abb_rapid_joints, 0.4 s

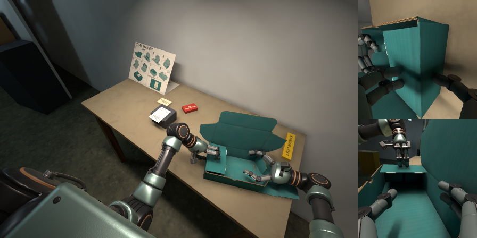R joints 30 10 43 90 -92 -24, 559 -104 78, 5 99 -14, 99 -3 14, 75, tips 0 -45 146, 12 45 147, -12 49 146. L joints 10 -6 97 33 -91 -76, 515 58 63, 22 -63 -74, -6 75 -66, 48, tips 0 34 131, 12 -32 130, -12 -29 131. Torso joints 779. Base. Camera 120 37 693, 63 30 -71, 43 -90 0
T_ROB_R: MoveAbsJ [30.4,10.0,43.4,90.3,-92.3,-24.2], vmax, fine, tool0;
T_ROB_R: g_MoveTo 75.3;
T_ROB_R: Set_thumb [0.0,-45.4,145.9];
T_ROB_R: Set_index [11.5,45.0,146.7];
T_ROB_R: Set_middle [-11.5,48.9,146.1];
T_ROB_L: MoveAbsJ [10.1,-6.2,97.4,33.0,-91.1,-75.7], vmax, fine, tool0;
T_ROB_L: g_MoveTo 47.6;
T_ROB_L: Set_thumb [0.0,34.3,131.3];
T_ROB_L: Set_index [11.5,-32.0,130.1];
T_ROB_L: Set_middle [-11.5,-28.6,131.0];
Set_torso [779.4];
Set_base [0.0,0.0,0.0];

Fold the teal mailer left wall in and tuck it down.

T_ROB_R: MoveAbsJ [31.5,9.1,36.0,92.6,-92.8,-27.6], vmax, fine, tool0;
T_ROB_R: g_MoveTo 75.9;
T_ROB_R: Set_thumb [0.0,-45.4,145.7];
T_ROB_R: Set_index [11.5,44.8,146.7];
T_ROB_R: Set_middle [-11.5,48.4,146.6];
T_ROB_L: MoveAbsJ [13.7,-7.0,90.1,29.0,-94.0,-73.1], vmax, fine, tool0;
T_ROB_L: g_MoveTo 39.5;
T_ROB_L: Set_thumb [0.0,29.4,129.1];
T_ROB_L: Set_index [11.5,-28.8,129.4];
T_ROB_L: Set_middle [-11.5,-25.1,129.7];
Set_torso [777.8];
Set_base [0.0,-0.1,0.0];
